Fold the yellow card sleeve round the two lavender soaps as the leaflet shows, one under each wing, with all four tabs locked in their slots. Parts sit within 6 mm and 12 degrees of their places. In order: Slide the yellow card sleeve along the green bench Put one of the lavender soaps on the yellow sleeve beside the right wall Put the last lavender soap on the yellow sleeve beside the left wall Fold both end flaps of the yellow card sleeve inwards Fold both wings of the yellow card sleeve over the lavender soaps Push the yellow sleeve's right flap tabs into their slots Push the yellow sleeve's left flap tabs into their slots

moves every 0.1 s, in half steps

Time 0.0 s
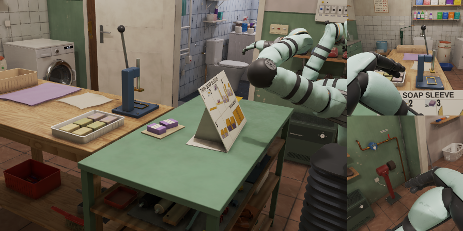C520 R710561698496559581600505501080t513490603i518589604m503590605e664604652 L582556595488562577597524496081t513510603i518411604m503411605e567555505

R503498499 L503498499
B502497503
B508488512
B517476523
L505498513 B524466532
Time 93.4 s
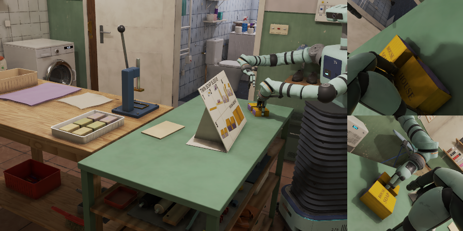C520 R620632754504593463509463408058t512491604i513587605m505537562e673604835 L625655705500600501510501400039t513497606i513428607m505462556e680605634

Lt501475498i501518498
L502502501t501474498i501520498
hold
L503502499t501477499i501517499m501500498
Lt501478499i501516499
Lt501479500i501515500
Lt500484500i500511500
L503504499t500494500i500504500m499500500
Lt500501500i500501500
Li500499500m500500501
L503502499t500501501i500499501
L504490497t500501501i500498501
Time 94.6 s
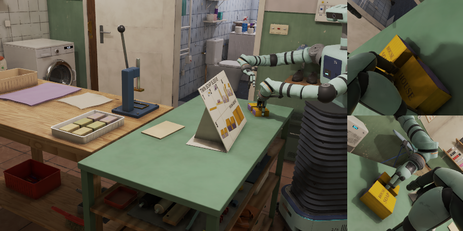C520 R621632754504593463509463408058t512491604i513587605m505537562e673604835 L625655705500600501510501400046t513501606i513424607m506462554e680605634

L503474495t500503500i500496500m500500501
L502452492502500501500t500504499i500494499m500501504
L504438488508500502500t500505499i500492498m500501505
L509436460519500503500i500493498m500501505
L510440425530500503500m500500504
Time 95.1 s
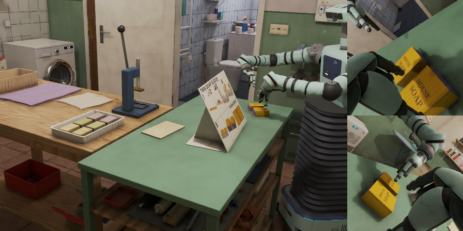C520 R620632755504593463509462408058t512491604i513587605m505537562e673604835 L626642698498599510510510401056t513508604i513414605m506463560e683601628

L512450408535500502500
L511460405535500502500i500499500
L511466410530500503500
L510472420523500503500
L506484452513502500500
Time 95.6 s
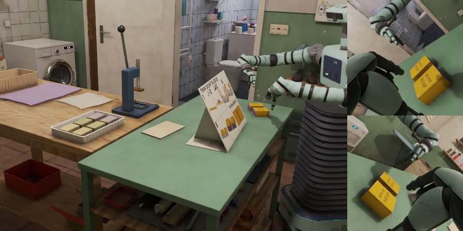C520 R621632754504593463509463408058t512491604i513587605m505537562e673604835 L628632676496593536509537407057t513508604i513414605m506463562e697603614

L503494484
hold
hold
hold
hold
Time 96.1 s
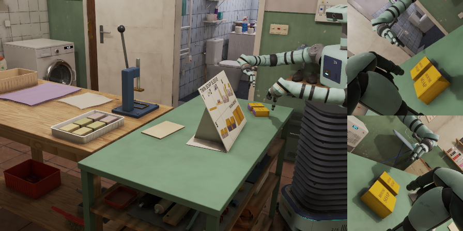C520 R620632754504593463509463408058t512491604i513587605m505537562e673604835 L628632675497593537509537408057t513508604i513414605m506463562e698604614

hold
hold
hold
hold
hold
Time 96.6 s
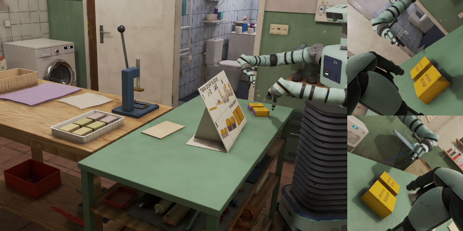C520 R620632754504593463509463408058t512491604i513587605m505537562e673604835 L628632675497593537509537408057t513508604i513414605m506463562e698604614

done
